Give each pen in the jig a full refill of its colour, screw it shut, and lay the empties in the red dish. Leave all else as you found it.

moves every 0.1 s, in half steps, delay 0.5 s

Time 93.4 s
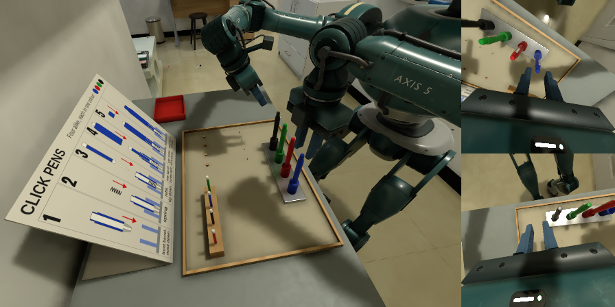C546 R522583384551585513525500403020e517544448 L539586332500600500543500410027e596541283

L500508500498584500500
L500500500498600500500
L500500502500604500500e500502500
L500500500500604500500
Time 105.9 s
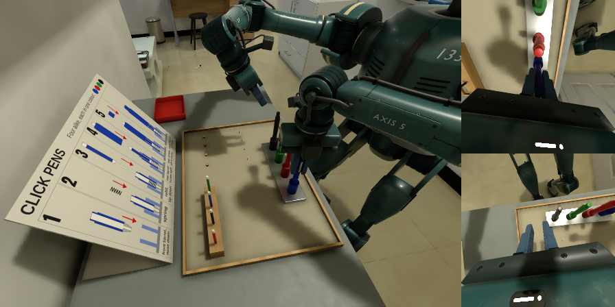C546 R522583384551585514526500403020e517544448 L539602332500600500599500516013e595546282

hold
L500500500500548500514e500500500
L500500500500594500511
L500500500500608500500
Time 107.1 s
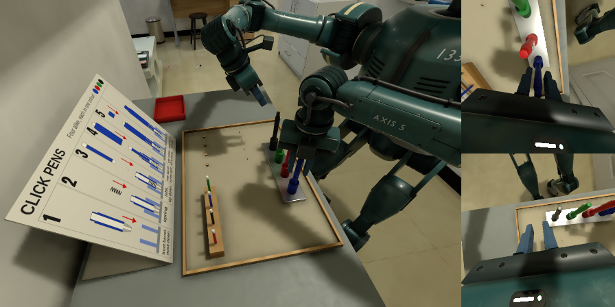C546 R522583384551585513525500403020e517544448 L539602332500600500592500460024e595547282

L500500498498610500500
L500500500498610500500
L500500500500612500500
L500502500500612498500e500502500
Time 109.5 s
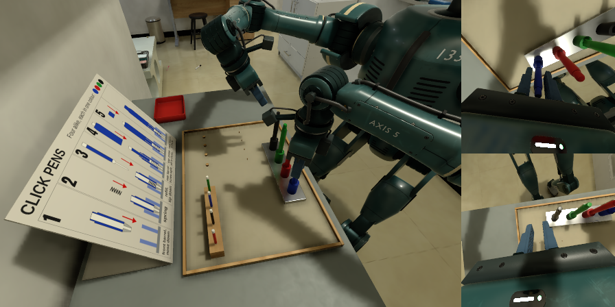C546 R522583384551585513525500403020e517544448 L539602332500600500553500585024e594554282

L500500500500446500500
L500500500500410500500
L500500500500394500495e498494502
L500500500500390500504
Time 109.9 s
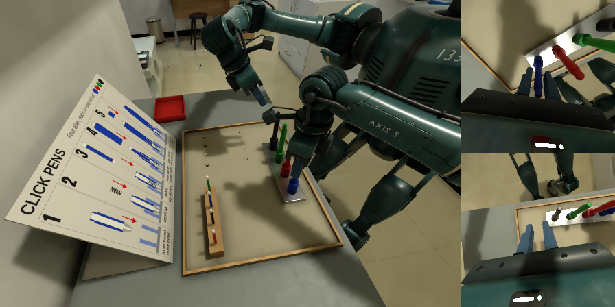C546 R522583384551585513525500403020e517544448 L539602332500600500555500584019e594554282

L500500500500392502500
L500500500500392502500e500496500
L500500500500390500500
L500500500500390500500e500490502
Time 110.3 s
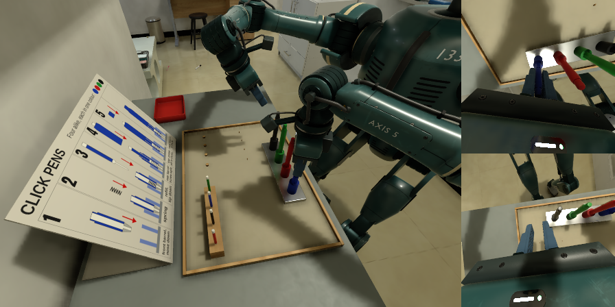C546 R522583384551585513525500403020e517544448 L539602332500600500519500598013e594554282

L500500500500390500500
L500500500500390500500
L500500500500390500500
L500500500500390500500e500492500
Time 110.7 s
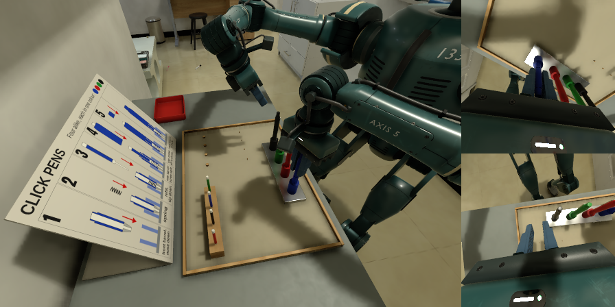C546 R522583384551585513525500403020e517544448 L539602332500600500441500581013e594553282

L500500500500392500500
L500500500500390502500
L500500500500390502500
L500500500500390500500e502490500
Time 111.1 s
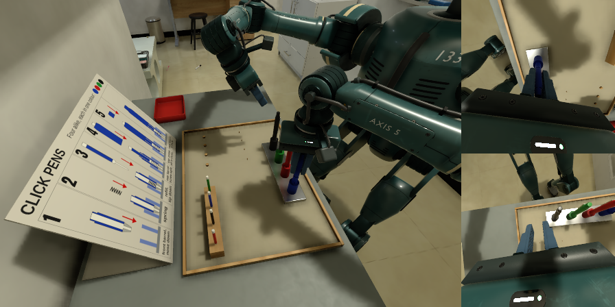C546 R522583384551585513525500403020e517544448 L539602332500600500400500500013e594552282

L498500500500390500500
L500500500500392500500
L500500500500392502500
L500500500500390502500e504488498
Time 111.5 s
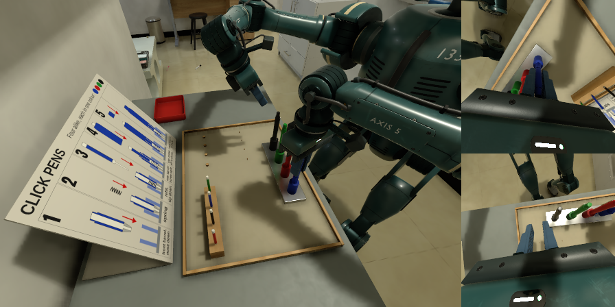C546 R522583384551585514526500403020e517544448 L539602332500600500425500434013e595551282

L500500500502390500500
L500500500502390500500
L500500500500390500500
L500500500500392500500e500488502
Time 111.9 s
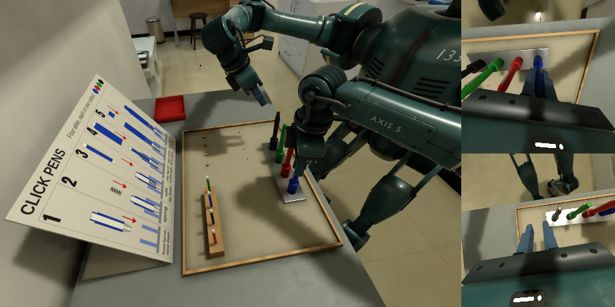C546 R522583384551585513525500403020e517544448 L539602332501600500497500400013e595550282

L500500500500392502500
L500500500500390502500
L500500500500390500500e500490502
L498500500500398500500
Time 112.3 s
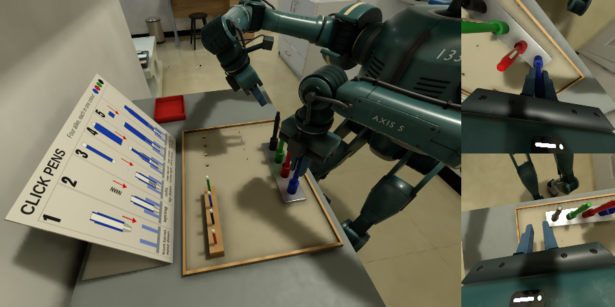C546 R522583384551585513525500403020e517544448 L539602332501600501572500431013e595548282

L500500500500436500500
hold
hold
L500500500500500500500
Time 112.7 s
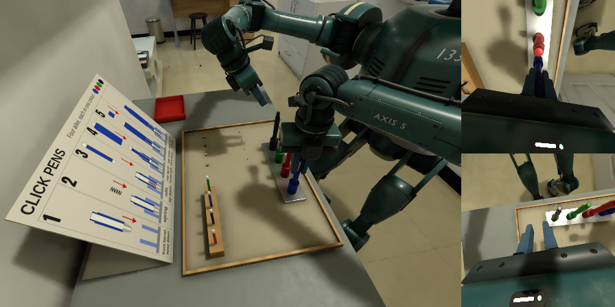C546 R522583384551585513526500403020e517544448 L539602332500600500600500506013e595546282

hold
L500500500500508500514
L500500500500546500511
L500500500500586500500e500502500
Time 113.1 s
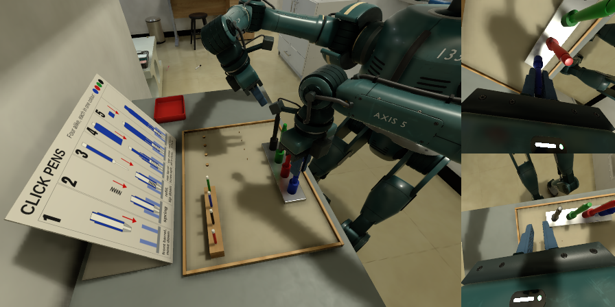C546 R522583384551585513526500403020e517544448 L539601332500600500585500552013e595545282

L500500500500604500500
L500500500500606500500
L500500500500606500500
L500500500498608500500
L500500500498610500500e500500500
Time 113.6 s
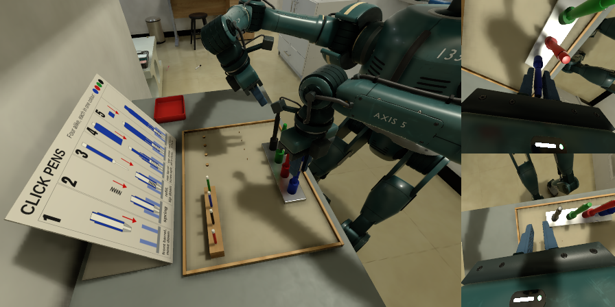C546 R522583384551585513525500403020e517544448 L539601332500600500592500539023e595546282

L500502500500610498500
L500500500500608498500
L500500500500608500500
L500500500500608500500
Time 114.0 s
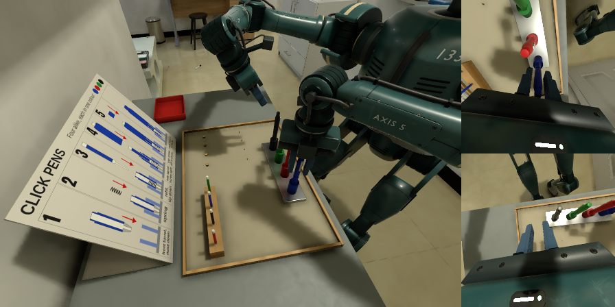C546 R522583384551585513525500403020e517544448 L539602332500600501592500462024e595548282

L500500500500608500500e500502500
L500500500500608500500
L500500500498602500500
L500500500498564500500
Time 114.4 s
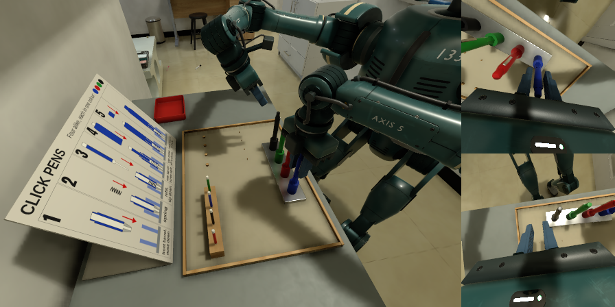C546 R522583384551585513525500403020e517544448 L539602332501600500535500406024e595549282

hold
hold
hold
L500500500500494500485
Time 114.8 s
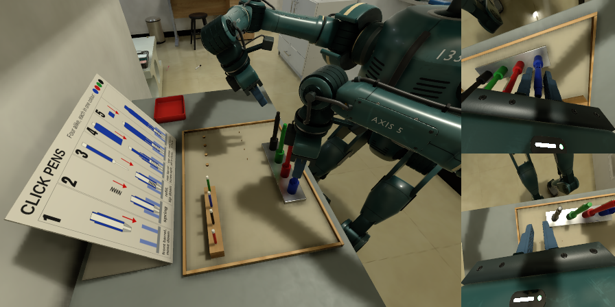C546 R522583384551585513525500403020e517544448 L539601332500600500455501410024e595550282

L500500500500482500500
L500500500500448500500
L500500500502414500500e502488500
L500500500502396500500
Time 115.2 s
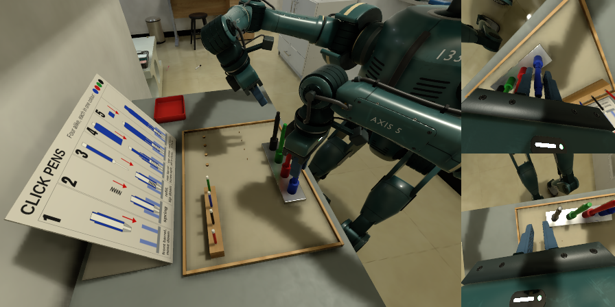C546 R522583384551585513525500403020e517544448 L539601332500600500432500427024e595551282

L500500500500394500495
L500500500500394500500
L500500500500394500500
L500500500500394500500e502488500
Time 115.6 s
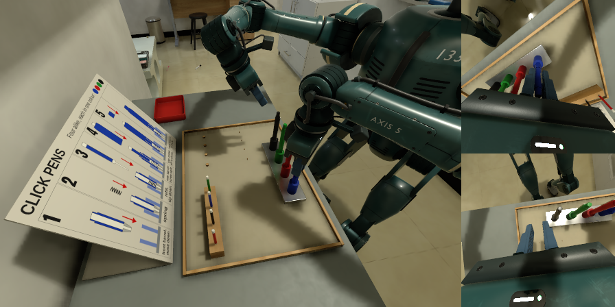C546 R522583384551585513525500403020e517544448 L539601332500600500447500415014e595551282

L500500500500392502500
L500500500500394502500
L500500500500394500500
L498500500500392500500e500490502
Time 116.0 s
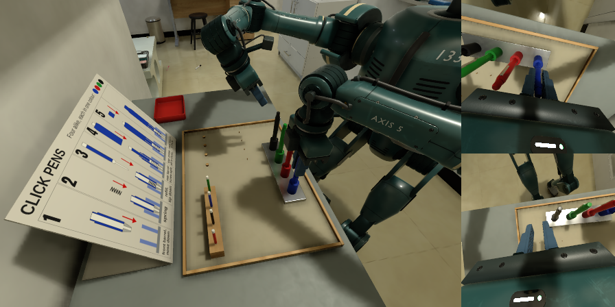C546 R522583384551585513525500403020e517544448 L539601332501600500523500403013e595549282

L500500500500394502500
L500500500500394502500
L500498500502402500500e500490502
L500486500502438500500
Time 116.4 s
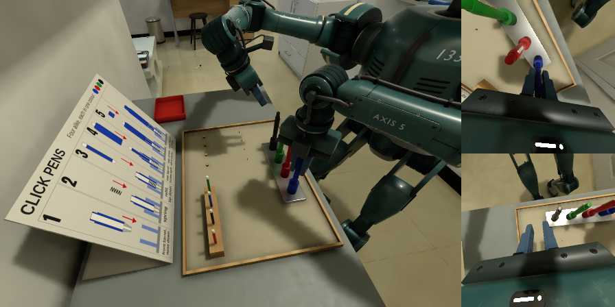C546 R522583384551585513526500403020e517544448 L539601332500600500591500458013e595547282

L500476500500478500500
L500480500
L500488500
L500494500
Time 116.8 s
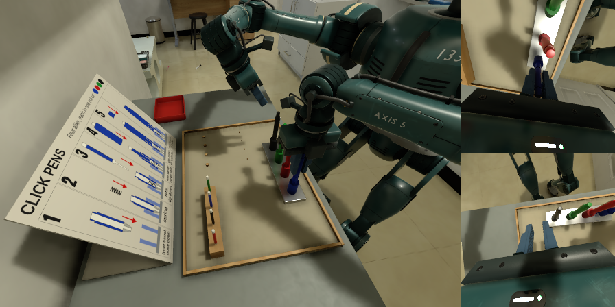C546 R522583384551585513525500403020e517544448 L539601332500600500596500527013e595546282

L500496500
hold
hold
hold
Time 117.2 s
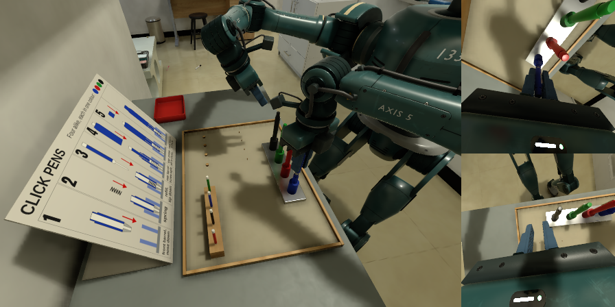C546 R522583384551585513526500403020e517544448 L539598332500600500585500552013e596543282

L500468500
R502500494 L502438490
R507502468 L503446454
R513504438 L502474414
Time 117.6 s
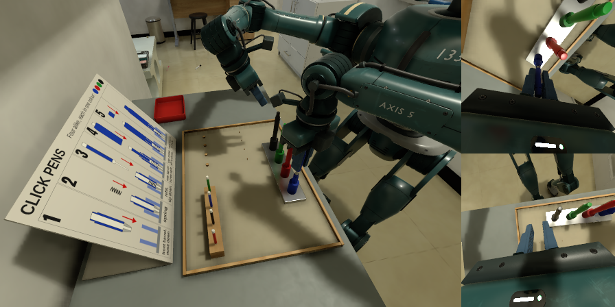C546 R522583384551585513525500403020e517544448 L539597332500600500585500552013e596543282

R516504412 L502492392e545500459
R518504400 L504498390
R520506396e504494400 L504498390
R520506394e512494398 L502500388
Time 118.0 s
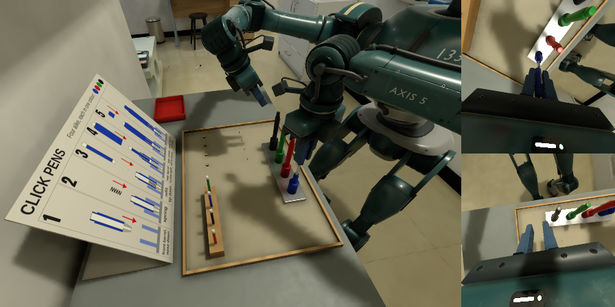C546 R522583383551585513525500403020e517544447 L539588330500600500585500552013e596540283

R520504394500500502500 L504498390
R522506396 L504498394
R522510402 L502498408
R520514414 L503498430
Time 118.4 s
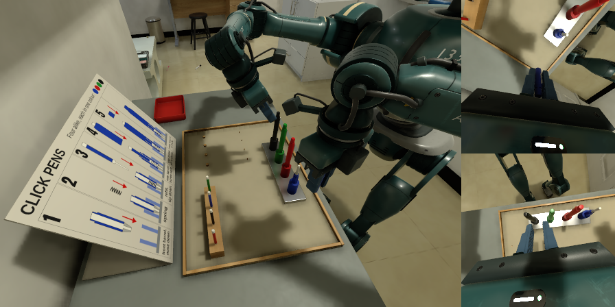C546 R526584364552584514526500403020e515544431 L540586307500600500585500552013e606540274

R519518448 L501500462
R516520480 L500500488
R506514498
R502508502498500500500
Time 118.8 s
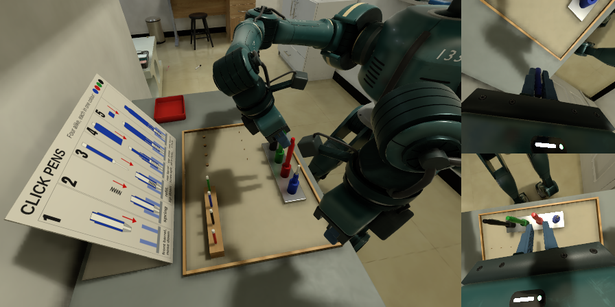C546 R531585341551584514526501403020e520544408 L541586283500600501585500552013e613542269

hold
R500500500
hold
hold
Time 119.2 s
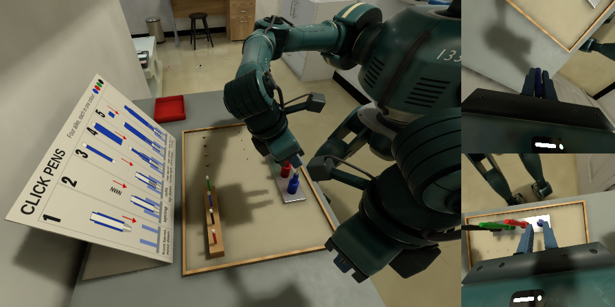C546 R535589331551585514526501403020e525546396 L541586276500600500585500552013e615543268

R512520504
R522540508
R522546508e490514514
R520538506
R512522504
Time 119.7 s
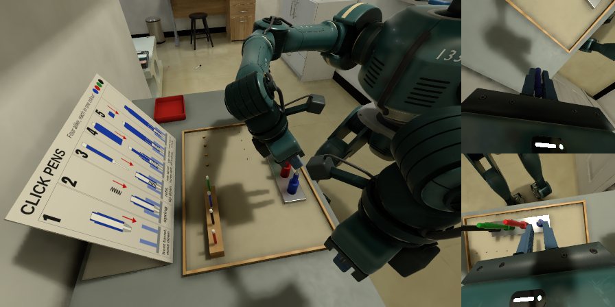C546 R535589331551585514526500403020e524547396 L541586276500600500585500552013e615543268

hold
hold
hold
R500500500500500500487
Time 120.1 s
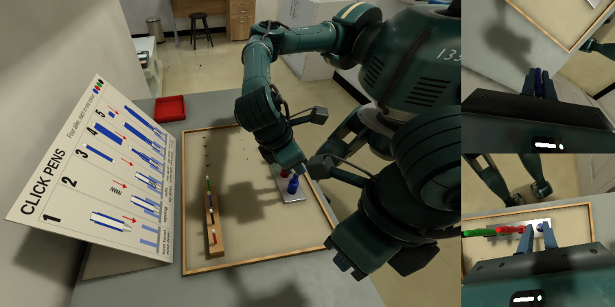C546 R539597332551585514526500403020e523549398 L541586276500600500585500552013e615543268

hold
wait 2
R500500500500500500497
hold
R500482500
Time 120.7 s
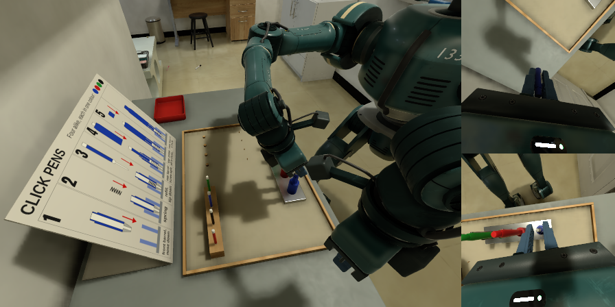C546 R540599333551585514526500403018e522550399 L541586276500600500585500552013e615542268

R500450500500500500507
R500420500
R498404500
R474414507502504508500
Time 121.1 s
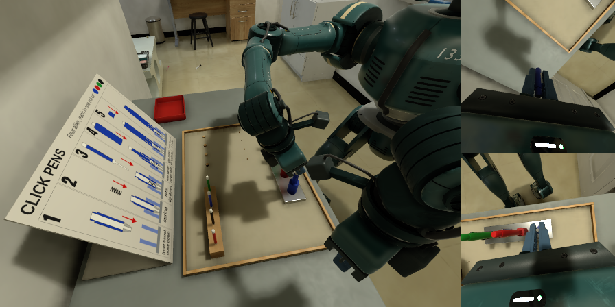C546 R540599333551585514526500403005e522550399 L541586276500600500585500552013e615542268

R434444521504512518500
R409478540507516526500e497466530
R407504556509518528500e489474548
R415520568509518530500
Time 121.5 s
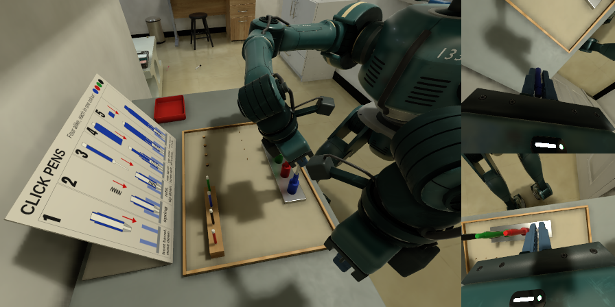C546 R540589333551585513526500403005e523546399 L541586276500600500585500552013e615542268

R422528578507518530500
R426532582507516530500
R428534582509516530500
R428532582509518530500
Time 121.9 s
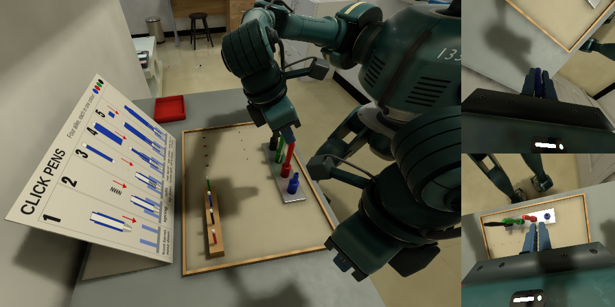C546 R528576337542590512518505402005e524537402 L541586276500600500585500552013e615543268

R428530582507518528500e495494566
R426532582507518528500
R426530582509518530500
R428530582509518530500
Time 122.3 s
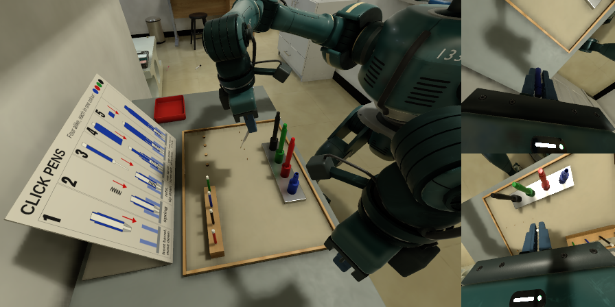C546 R511582353523597513503513401005e519535418 L541586276500600500585500552013e615543268

R428530582507516530500
R428530584507516530500
R430528583509518530500
R428528584509518530500e507508542
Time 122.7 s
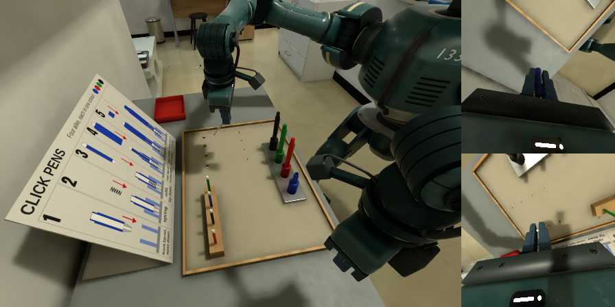C546 R494589371503599517485517403005e518534432 L541586276500600500585500552013e615543268

R428530584507518528500e507508536
R428528582507518530500
R430526583509516530500
R432526581509516530500
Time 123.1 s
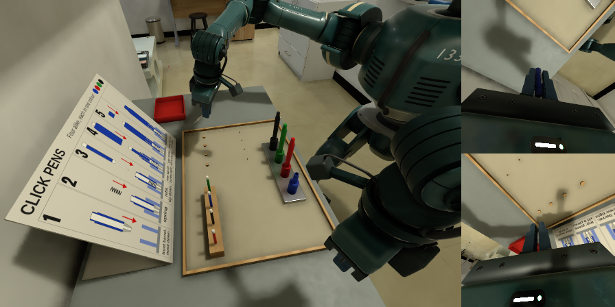C546 R478596389484596523469517406005e518537444 L541586276500600500585500552013e615543268

R430528581507518530500
R432528581507518528500e500536522
R434526579507516528500
R447520565504512524500
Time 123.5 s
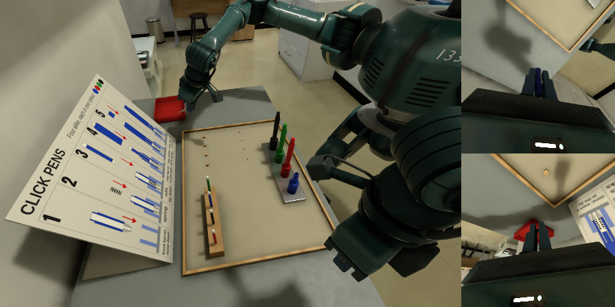C546 R462602407467589531452513413005e519539452 L541586276500600500585500552013e615543268

R467512539504508516500
R480506520502504508500
R492504508
R498500504500502502500
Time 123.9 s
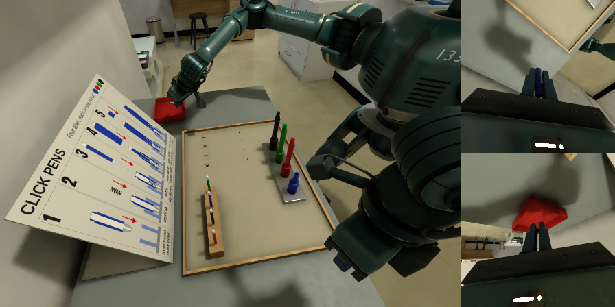C546 R447608425454579542439506421005e519545457 L541586276500600500585500552013e615543268

R500500500
hold
hold
hold
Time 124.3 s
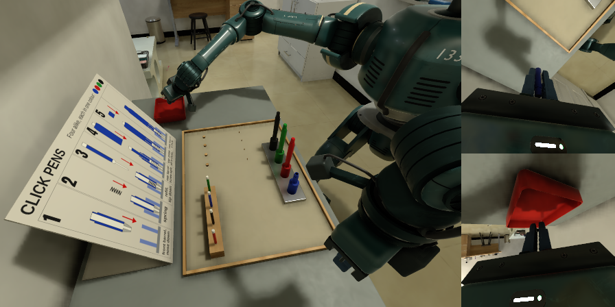C546 R439611435448571547433501425005e519549458 L541586276500600500585500552013e615543268

R500518500
R502538502
R502544504
R502536502e500526504
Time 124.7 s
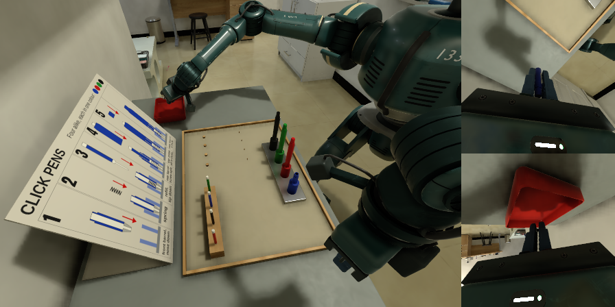C546 R438612436447570548433500426005e519549458 L541586276500600500585500552013e615543268

R502522500
hold
hold
hold
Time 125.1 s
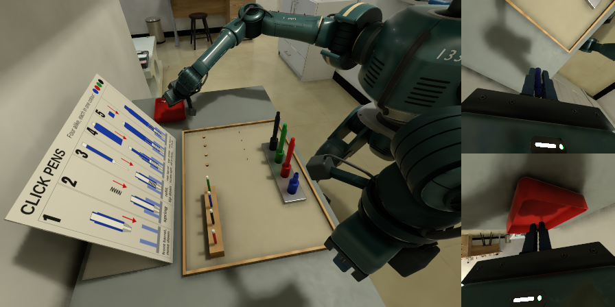C546 R438617436448570548433500426005e518551458 L541586276500600500585500552013e615543268

R500500500500500498515
R500500500500500498513
hold
hold
R500482500
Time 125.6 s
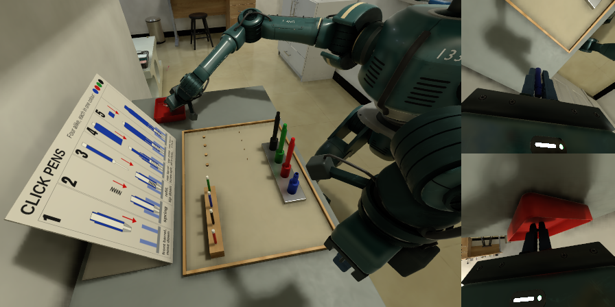C546 R439621436447570548433500426005e518554458 L541586276500600500585500552013e615543268

R500452500
R506434482500492498500
R517438450500482494500
R526452421500474492500
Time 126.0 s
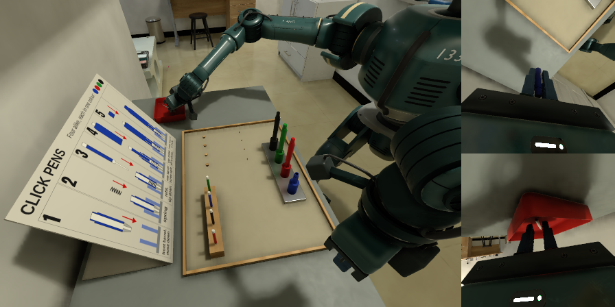C546 R439621436448571548433500426018e518554458 L541586276500600500585500552013e615543268

R532468405500468490500
R536480401500466488500
R538482399500464488500
R536482401502464488500
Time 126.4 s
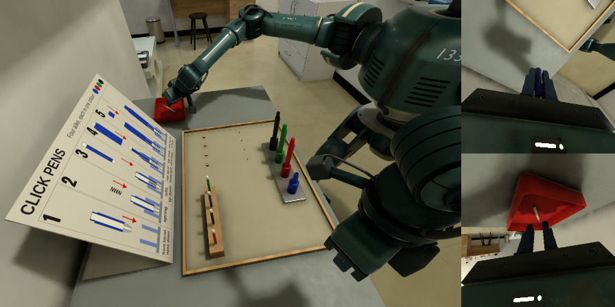C546 R440610433447572545436501423018e519550460 L541586276500600500585500552013e615543268

R536482399500466488500
R538484401500466488500e493480460
R538484401500464488500
R538486401500466488500
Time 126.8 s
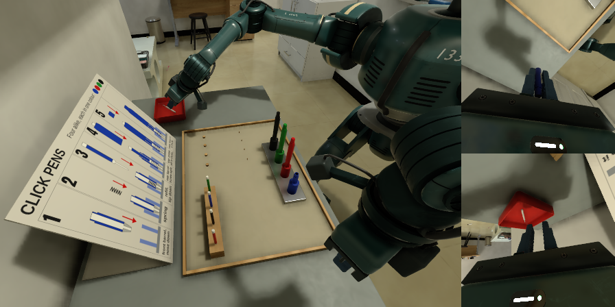C546 R446604415443575534454505411018e519547457 L541586276500600500585500552013e615543268

R538488401500466488500
R538490399500464488500
R540490399500464488500
R540492401500466490500
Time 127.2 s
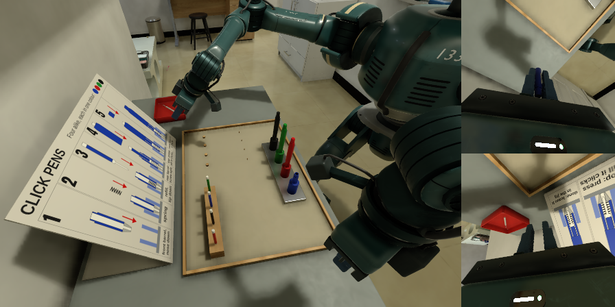C546 R454600394443580519480508402018e517543450 L541586276500600500585500552013e615543268

R540494403500466490500
R540496403500466488500
R538496401500466488500
R540496401498464488500
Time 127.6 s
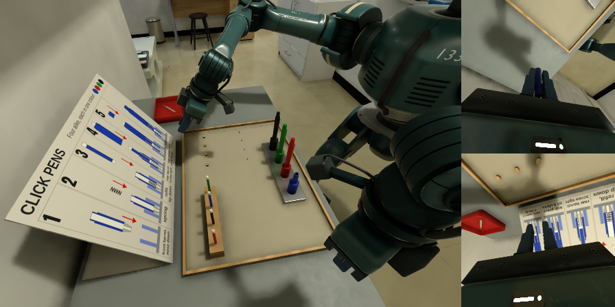C546 R463597372448585504507509401018e516541440 L541586276500600500585500552013e615543268

R542498401498464488500
R540496405500466490500
R538496409500468490500
R531498429500474492500
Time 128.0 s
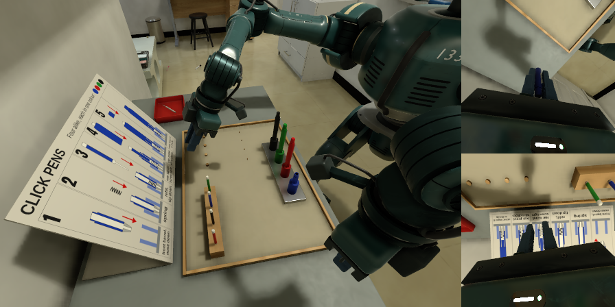C546 R472596350456589492533508406018e516541427 L541586276500600500585500552013e615543268

R519498456500484496500
R509498476500492498500
hold
R502500496498498500500
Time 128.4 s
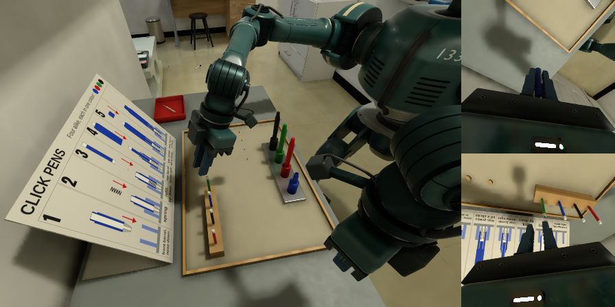C546 R481595329468593481558503418018e519544411 L541586276500600500585500552013e615543268

hold
hold
R498520502
R496540502
